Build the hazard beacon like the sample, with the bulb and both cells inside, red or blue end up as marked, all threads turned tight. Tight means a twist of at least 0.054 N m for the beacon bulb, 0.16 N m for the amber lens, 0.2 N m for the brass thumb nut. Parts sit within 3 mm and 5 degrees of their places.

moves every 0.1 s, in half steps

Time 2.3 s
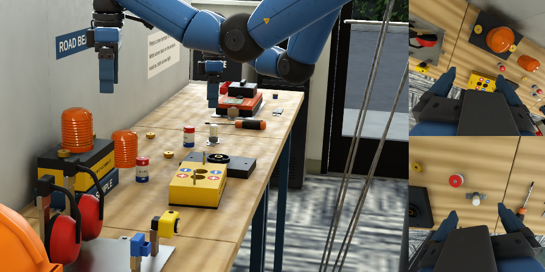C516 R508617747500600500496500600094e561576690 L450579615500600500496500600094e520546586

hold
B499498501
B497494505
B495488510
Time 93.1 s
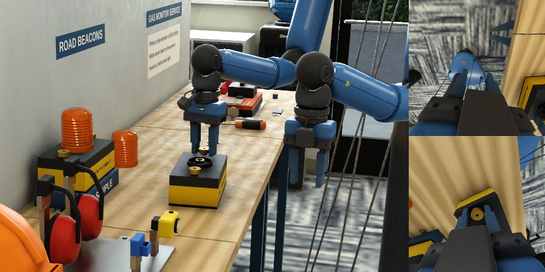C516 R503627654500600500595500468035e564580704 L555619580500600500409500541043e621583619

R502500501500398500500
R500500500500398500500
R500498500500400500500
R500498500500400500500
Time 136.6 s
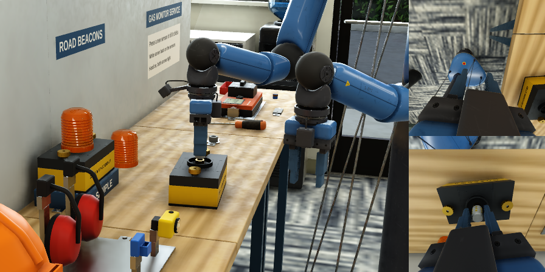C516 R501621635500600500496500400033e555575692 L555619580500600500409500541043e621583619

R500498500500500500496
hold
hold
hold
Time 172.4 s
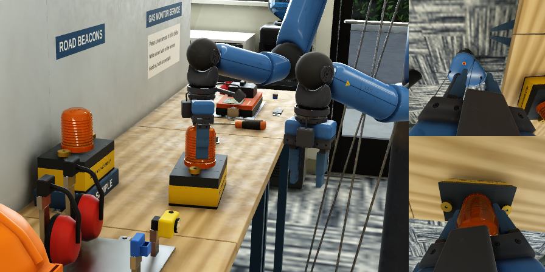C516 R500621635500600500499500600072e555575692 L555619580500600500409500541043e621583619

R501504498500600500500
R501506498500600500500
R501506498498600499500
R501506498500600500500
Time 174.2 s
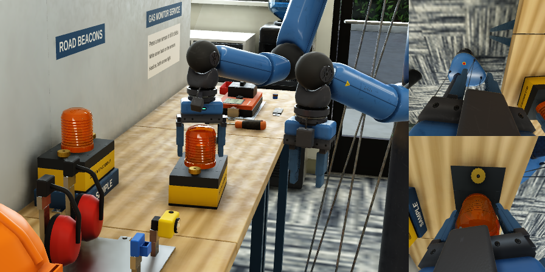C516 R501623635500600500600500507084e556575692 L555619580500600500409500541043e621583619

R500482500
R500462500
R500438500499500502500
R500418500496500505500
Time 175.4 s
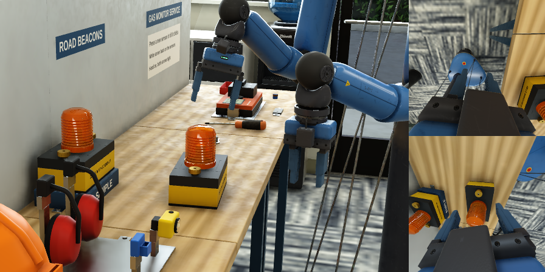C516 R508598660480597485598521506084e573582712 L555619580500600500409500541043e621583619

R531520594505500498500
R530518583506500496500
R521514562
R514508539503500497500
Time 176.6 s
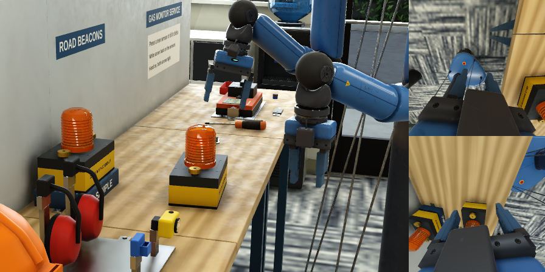C516 R515602680483598489598518506084e586583722 L555619580500600500409500541043e621583619

hold
hold
hold
hold
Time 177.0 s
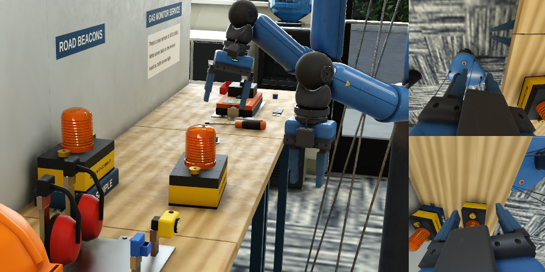C516 R515602680483598489598518506084e586583722 L555619580500600500409500541043e621583619

done
